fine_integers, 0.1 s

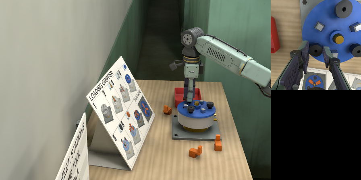R 634 245 989, -1 0 -100, -32 95 0, 30. Base. Camera 289 1679 1656, 35 -85 -40, -93 -38 0
63397,24548,98910,5068,-30945,-32,2971,0,0,0

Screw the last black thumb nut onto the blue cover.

63388,24565,98903,5019,-30965,-30,4108,6,0,0
